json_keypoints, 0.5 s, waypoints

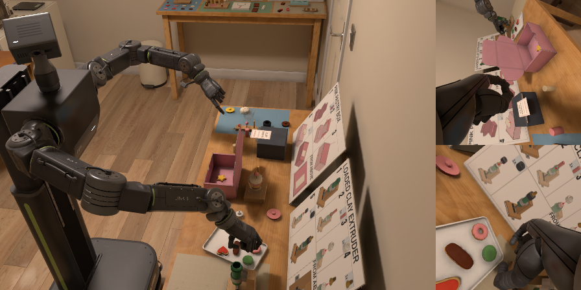R 671 -248 60, 0 -19 -98, 100 2 0, 20, tips 14 16 91, 14 62 92, 5 36 62, -8 34 55, -18 33 50. L 527 348 185, 57 18 -80, -39 92 -7, 0, tips 28 -66 79, 25 -92 102, 4 -34 54, -8 -31 50, -18 -32 45. Base. Camera 737 -993 1029, -14 78 -61, 99 14 -4
{"right": {"points": [670.6, -224.5, 177.8, 650.5, -248.1, 60.1, 690.9, -247.4, 60.0], "thumb": [13.5, 16.1, 90.6], "index": [13.7, 62.1, 91.6], "middle": [5.3, 36.2, 62.2], "ring": [-8.0, 34.3, 55.3], "little": [-17.8, 32.6, 50.0]}, "left": {"points": [458.9, 326.5, 281.7, 523.2, 356.9, 184.5, 531.0, 338.6, 186.0], "thumb": [27.5, -65.8, 79.3], "index": [24.7, -92.3, 102.0], "middle": [4.4, -33.9, 53.8], "ring": [-8.0, -31.2, 49.7], "little": [-18.2, -31.5, 45.4]}, "base": [0.0, 0.0, 0.000]}

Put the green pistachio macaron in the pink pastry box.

{"right": {"points": [679.2, -224.6, 165.8, 658.5, -246.1, 47.8, 699.4, -247.5, 48.0], "thumb": [12.7, 15.3, 90.6], "index": [13.4, 61.9, 91.5], "middle": [5.4, 36.2, 62.3], "ring": [-8.0, 34.2, 54.8], "little": [-17.3, 32.4, 49.6]}, "left": {"points": [458.4, 326.8, 281.4, 522.7, 357.2, 184.2, 530.4, 338.8, 185.6], "middle": [4.4, -34.1, 54.1], "ring": [-8.2, -31.5, 50.2], "little": [-18.0, -31.6, 45.4]}, "base": [-0.1, -0.2, 0.000]}
